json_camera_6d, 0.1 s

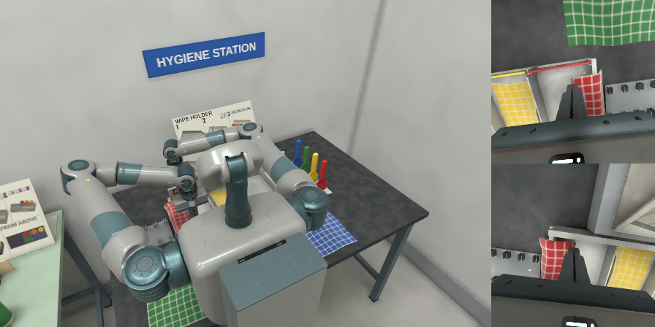R -301 149 1339, 3 80 60, 89 -29 34, 2. L -210 256 1188, 3 80 60, -90 29 -34, 2. Base. Camera 982, -4 -80 -60
{"right": {"position": [-0.301, 0.149, 1.339], "rotation": [-0.447, -0.523, 0.725, 0.894, -0.289, 0.343], "gripper": 0.002}, "left": {"position": [-0.210, 0.256, 1.188], "rotation": [0.443, 0.525, -0.727, -0.896, 0.291, -0.336], "gripper": 0.002}, "base": [0.000, 0.000, 0.000]}

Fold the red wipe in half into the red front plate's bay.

{"right": {"position": [-0.283, 0.157, 1.356], "rotation": [-0.447, -0.523, 0.725, 0.894, -0.290, 0.342], "gripper": 0.001}, "left": {"position": [-0.191, 0.265, 1.206], "rotation": [0.442, 0.527, -0.726, -0.896, 0.293, -0.333], "gripper": 0.000}, "base": [0.000, 0.000, 0.000]}
